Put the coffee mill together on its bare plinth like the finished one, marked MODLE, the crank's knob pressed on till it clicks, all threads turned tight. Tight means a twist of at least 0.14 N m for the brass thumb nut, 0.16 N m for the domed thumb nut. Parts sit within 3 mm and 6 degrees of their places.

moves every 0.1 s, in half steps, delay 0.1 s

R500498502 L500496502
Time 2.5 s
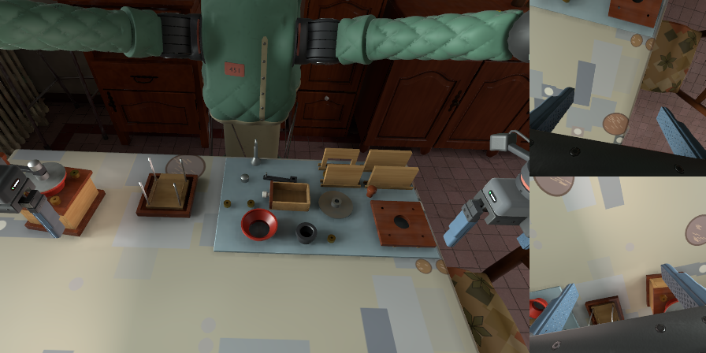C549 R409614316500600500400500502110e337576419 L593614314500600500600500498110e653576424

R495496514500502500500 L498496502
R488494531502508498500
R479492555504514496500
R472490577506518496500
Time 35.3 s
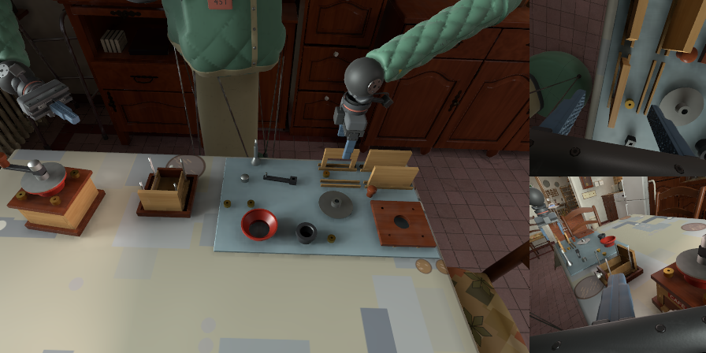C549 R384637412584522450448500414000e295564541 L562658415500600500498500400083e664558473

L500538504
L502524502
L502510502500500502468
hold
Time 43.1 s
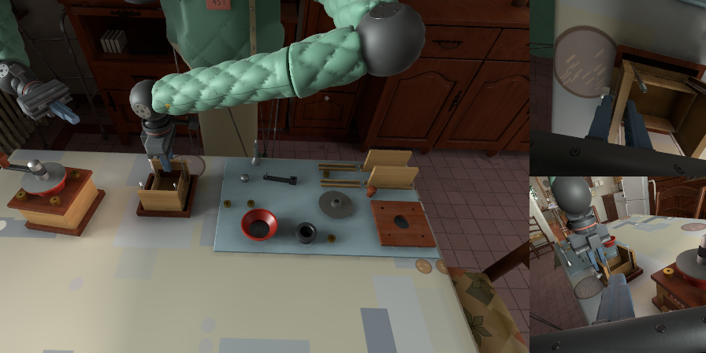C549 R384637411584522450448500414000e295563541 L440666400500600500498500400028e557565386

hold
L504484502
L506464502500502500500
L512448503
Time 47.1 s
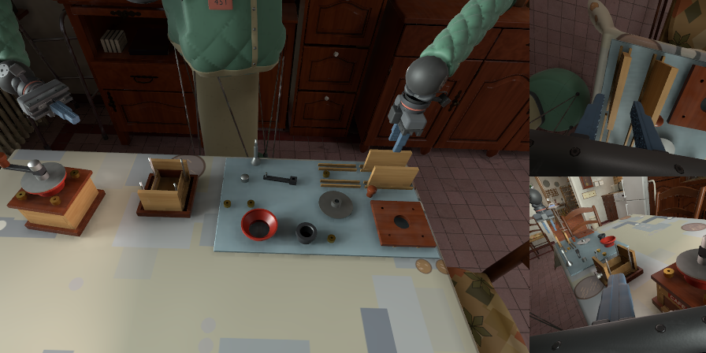C549 R384636411584522450448500414000e295564541 L597654414500600500498500400036e672564509

hold
L498498500
hold
hold
L500500502
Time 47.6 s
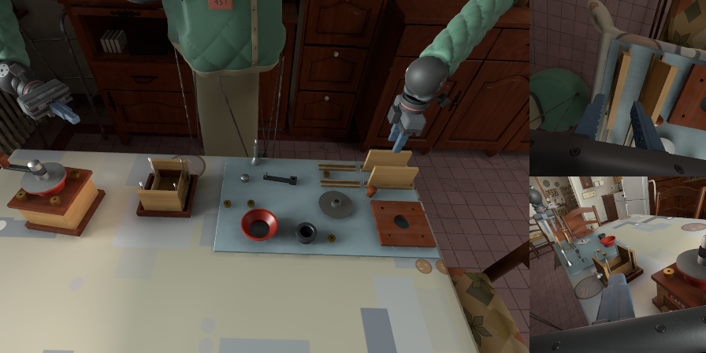C549 R384636411584522450448500414000e295564541 L597654414500600500498500400036e672564508

L500512504
L500528504
L500540504
L500544502
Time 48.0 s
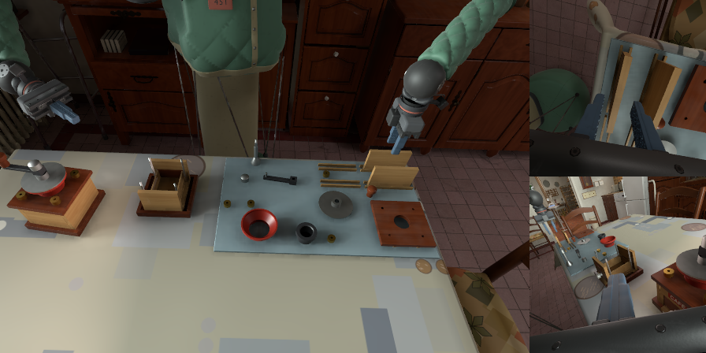C549 R384636412584522450448500414000e295564541 L597657414500600500498500400036e672565507

L500536502
L500524502
L500510502498500500500
hold
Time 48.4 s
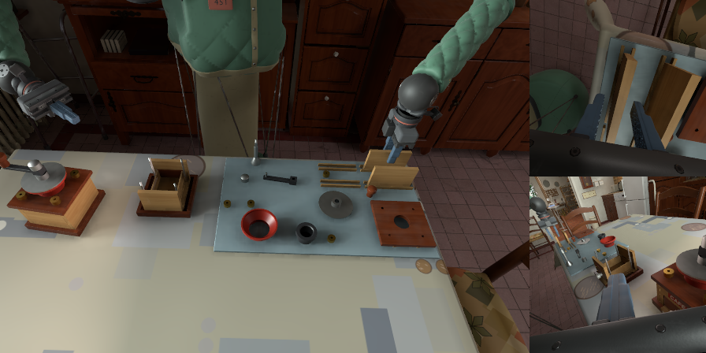C549 R384636411584522450448500414000e295564541 L597666414500600500498500400036e672568505

hold
hold
L500498500500500500464
hold
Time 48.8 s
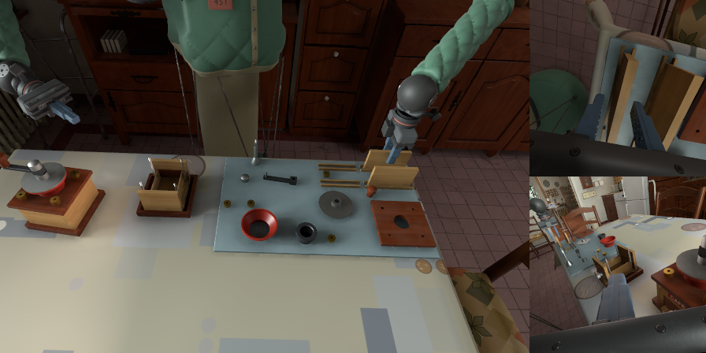C549 R384636412584522450448500414000e295564541 L597666414500600500498500400036e672568505

hold
hold
hold
hold
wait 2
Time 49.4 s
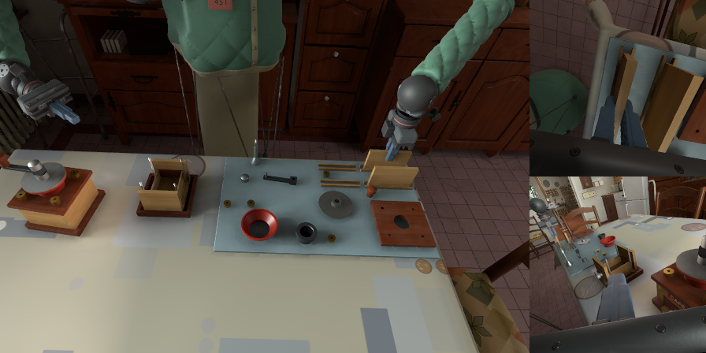C549 R384636411584522450448500414000e295564541 L597666414500600500498500400009e672568505

L498478502e500490500
L494458502500498500500e500482502
L482448499500494500500
L466450496500490500500
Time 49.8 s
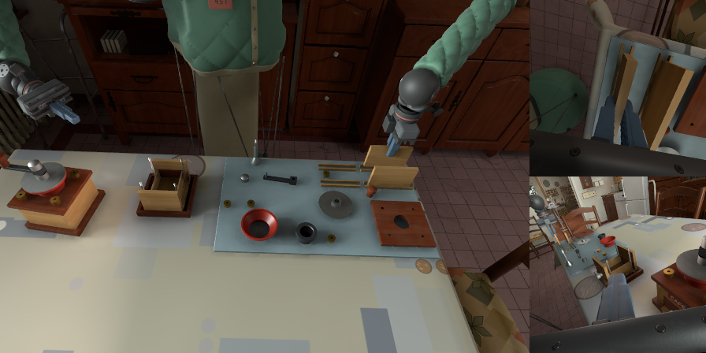C549 R384637411584522450448500414000e295564541 L596661414500600500499500400009e672566506

L444456491500486500500
L430468490500482500500
L415476487500478500500e485478415
L401478487500476502500e475478399
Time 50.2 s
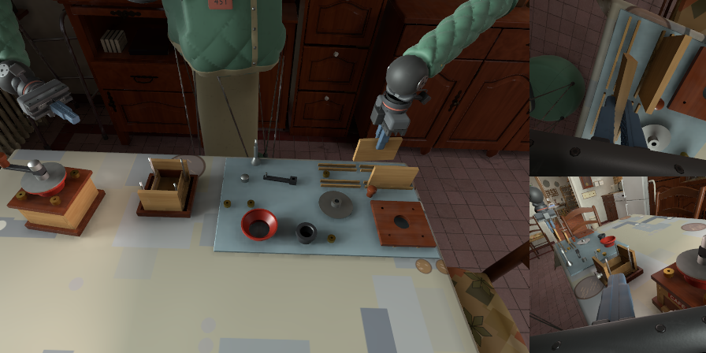C549 R384637411583522450448500414000e295564541 L583653412501600500511500401009e670563497

L395478484500474502500e466474386
L395478486500472500500
L395476486500472500500
L395478486500472502500
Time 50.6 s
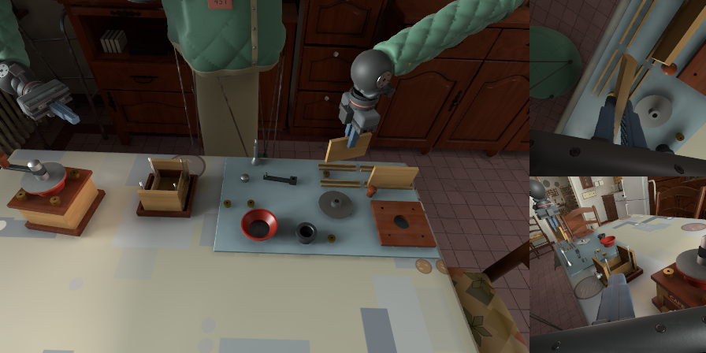C549 R384637411584522450448500414000e295563541 L559648408501600500531500405009e664557473

L399478485500474502500e446484393
L397478484500472500500e438480388
L397478484500472500500e432482392
L399480487500474502500e429486402
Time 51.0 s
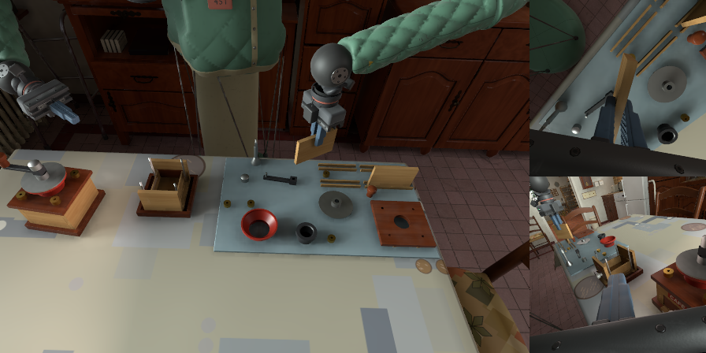C549 R384636411584522450448500414000e295563541 L536644404501600500550500414009e651554448

L399478487498474502500e423488406
L399476487498472500500e417488407
L397478486500472500500e415488411
L397478486500474502500e408494417
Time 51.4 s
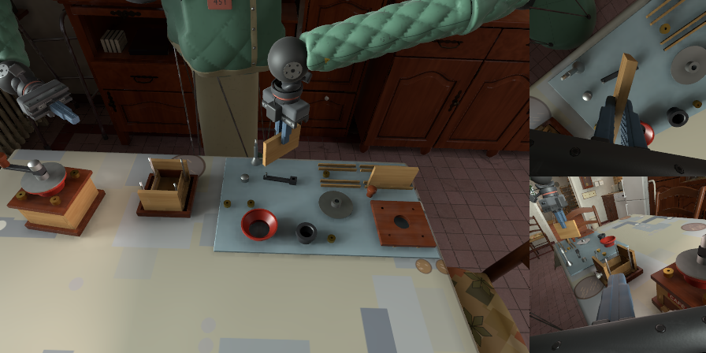C549 R384637411584522450448500414000e295563541 L513640401501600500567499426009e634550427

L397476484500474502500e406494423
L397478486500472502500e404490429
L399478487500472500500e401490435
L399478485500474500500e403490441
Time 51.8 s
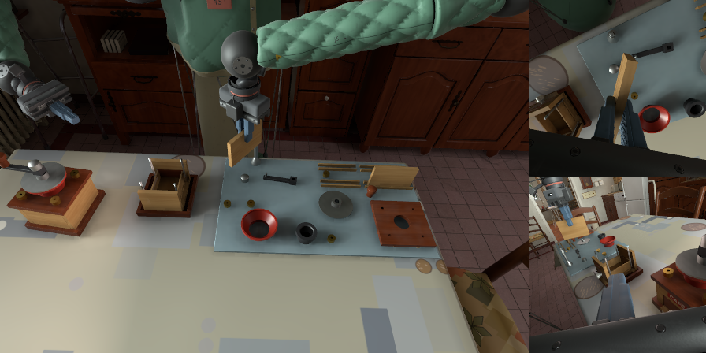C549 R384637411584522450448500414000e295563541 L490636397500600500581500441009e613548410

L397476484498474502500
L399478487498472502500
L397476486500472502500
L399478487500474500500e394492460
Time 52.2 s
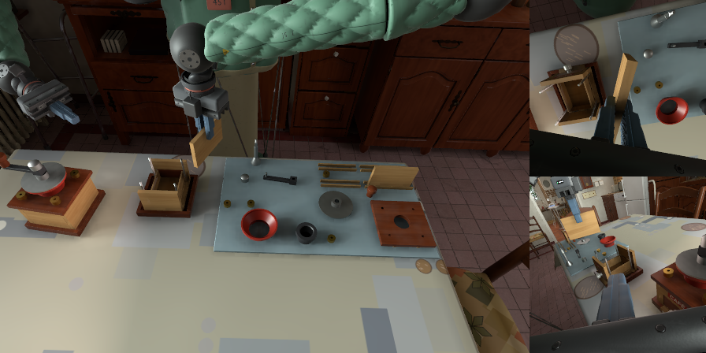C549 R384637411584522450448500414000e295563541 L467631393500600500592500460009e592545399

L399480487500474500500e394486466
L403484487498474502500
L410492489498476502500
L422498490500480502500
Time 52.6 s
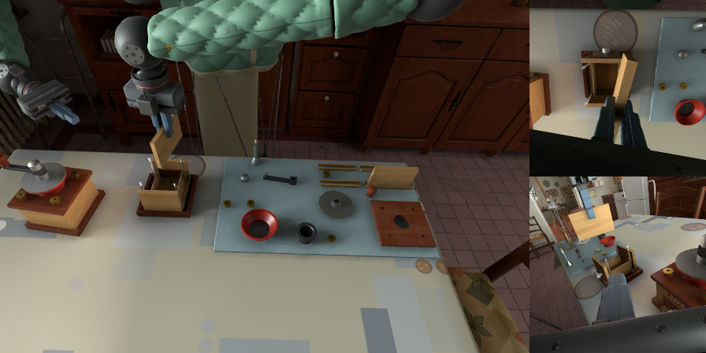C549 R383637411584522450448500414000e295563541 L445628390500600500598500479009e570543391

L432506490500482502500
L442516493500484500500
L450528495498486500500e437516489
L460534496498490500500e444518491
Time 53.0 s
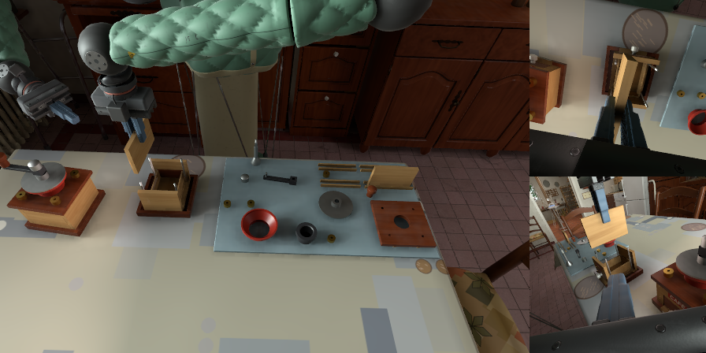C549 R384637411584522450448500414000e295563541 L430631388500600501600500492009e554546388

L472542496500492502500e456528492
L482552499e468540490
L492564500500498500500e474546491
L498578502498498500500e472548492
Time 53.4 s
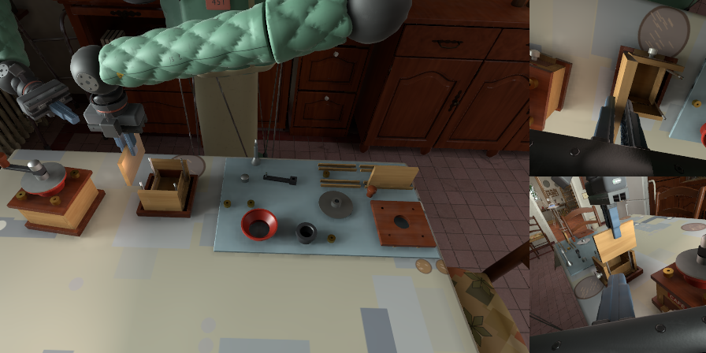C549 R384636411584522450448500414000e295563541 L424642386500600501600500497009e546550386

L500576504
L500568502
L502548502
L502530502
